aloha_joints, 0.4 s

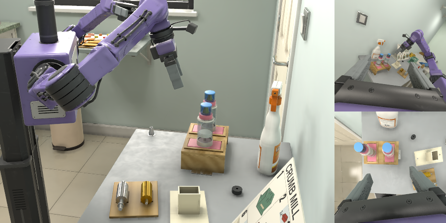R joints 135 70 79 114 58 126 8, 451 -306 291, 31 -5 -95, -15 -99 0, 94. L joints 158 99 60 141 125 41 -16, 367 146 403, 45 -89 -7, -86 -46 21, 94. Torso joints 753. Base. Camera 264 -1373 662, 13 91 -40, 99 -15 0
[2.761, 1.732, 1.046, 2.461, 2.181, 0.721, -0.272, 1.00, 2.361, 1.217, 1.377, 1.998, 1.007, 2.203, 0.146, 1.00, 0.753, 0.000, 0.000, 0.000]

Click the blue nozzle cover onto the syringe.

done
